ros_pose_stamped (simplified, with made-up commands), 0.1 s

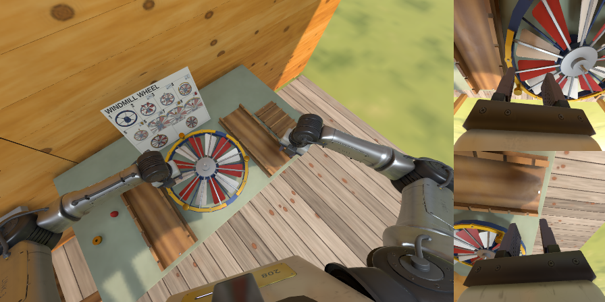R 384 -322 194, 0 1 -100, -76 -66 -1, 37. L 392 164 175, 0 0 -100, 30 -95 0, 50. Base. Head -15 69. Camera 214 -14 801, 35 -9 -93, -26 -97 0
right_pose: {position: {x: 0.3839, y: -0.3218, z: 0.1937}, orientation: {x: -0.910, y: 0.415, z: -0.001, w: 0.003}}
right_gripper: {position: 0.0366}
left_pose: {position: {x: 0.3919, y: 0.1640, z: 0.1746}, orientation: {x: 0.988, y: 0.152, z: -0.003, w: 0.002}}
left_gripper: {position: 0.0496}
base: {forward: 0.0000, left: 0.0000, turn_left: 0.000}
head: {pan: -0.261, tilt: 1.199}

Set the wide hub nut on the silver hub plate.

right_pose: {position: {x: 0.3837, y: -0.3216, z: 0.1935}, orientation: {x: -0.910, y: 0.415, z: -0.001, w: 0.003}}
left_pose: {position: {x: 0.3745, y: 0.2153, z: 0.1736}, orientation: {x: 0.922, y: 0.387, z: -0.002, w: 0.003}}
